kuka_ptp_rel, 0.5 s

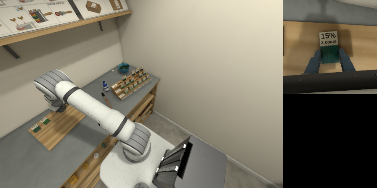R joints -9 56 80 7 20 168, 777 128 864, 39 11 -91, 26 -96 0, 39. Torso joints 547. Base. Camera -32 87 1574, 37 -53 -76, -82 -57 0

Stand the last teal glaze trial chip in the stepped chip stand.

PTP_REL {A1 0.89, A2 -3.09, A3 1.78, A4 2.40, A5 1.59, A6 -4.58}
GRIP(29.6)
